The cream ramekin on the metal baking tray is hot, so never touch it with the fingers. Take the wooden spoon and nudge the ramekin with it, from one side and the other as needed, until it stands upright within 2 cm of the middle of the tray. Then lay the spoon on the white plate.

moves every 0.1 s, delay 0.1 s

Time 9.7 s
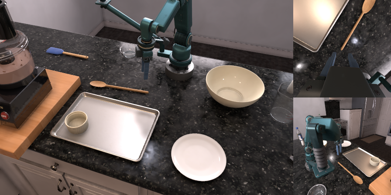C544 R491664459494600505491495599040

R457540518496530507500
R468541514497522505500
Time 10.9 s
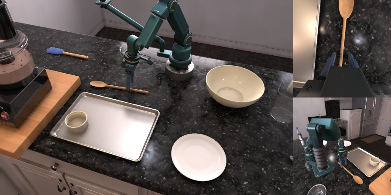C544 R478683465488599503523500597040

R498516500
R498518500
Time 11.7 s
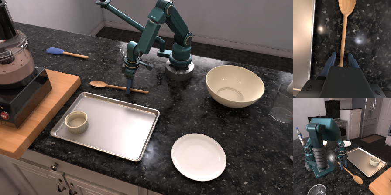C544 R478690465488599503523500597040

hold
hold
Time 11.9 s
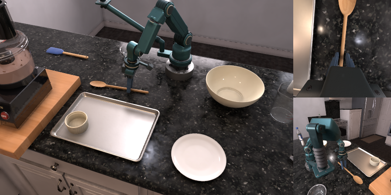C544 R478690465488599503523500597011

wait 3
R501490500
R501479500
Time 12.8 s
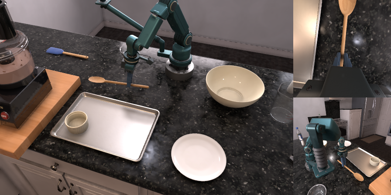C544 R477679466487599508515494599010

R484478506522474502500
R482481506523474502500
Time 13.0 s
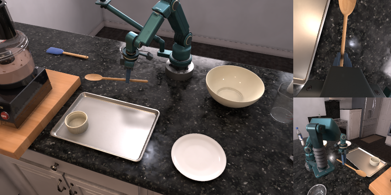C544 R475674467484597518500482598010

R479482504524474502500
R478482503524475503500
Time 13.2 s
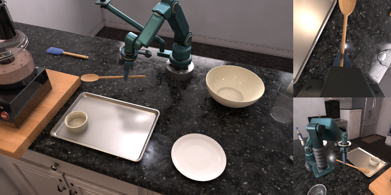C544 R472671468480594528485468594010

R476482501524475503500
R474482499524475504500
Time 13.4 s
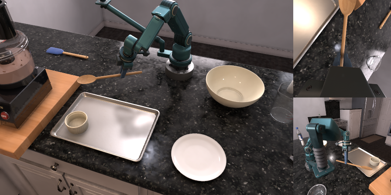C544 R468668468473588538472455585010

R473481497525475504500
R472479495525475504500
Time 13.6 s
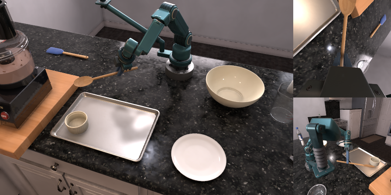C544 R463664468465582546461443572010

R471478493526476504500
R470477490526476504500
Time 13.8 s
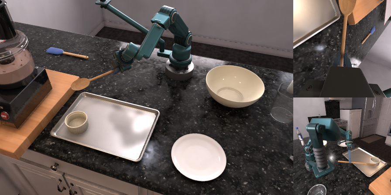C544 R458661467456573552453432556010

R470476488526476504500
R470475485526476504500
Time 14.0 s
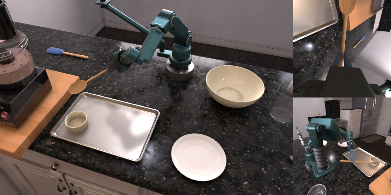C544 R453657465447563556448423537010

R470475482526477505500
R469474479526477505500
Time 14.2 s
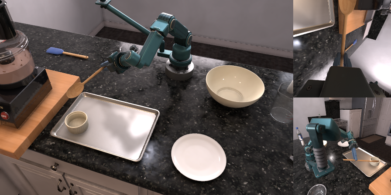C544 R448652463437553557446418517010

R469474477526477505500
R470473474527477505500
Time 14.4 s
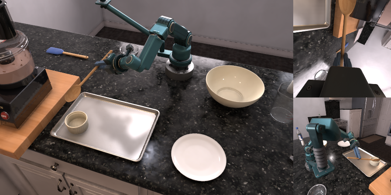C544 R443648459428542555447415496010

R471473472527478505500
R471473469527478505500
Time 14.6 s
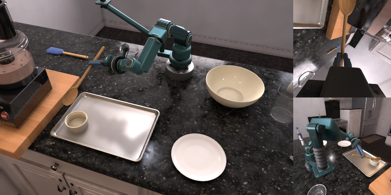C544 R437643454420531551451416475010

R472474467527478505500
R473475465527478505500
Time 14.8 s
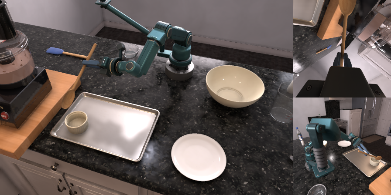C544 R432639449413521544458420456010

R475476464526478505500
R478478464525479505500
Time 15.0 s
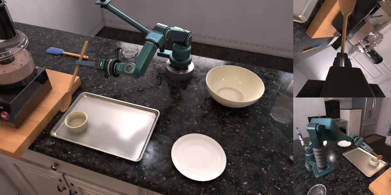C544 R428634443407512535467428439010

R481481467522482505500
R485485472519485504500
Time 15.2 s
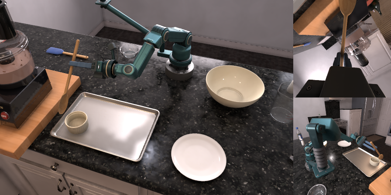C544 R424630437403505525478438425010

R489489478514488503500
R492492484510491502500
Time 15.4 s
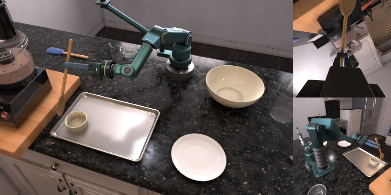C544 R422628432401500517486446417010

R496495491506495501500
hold
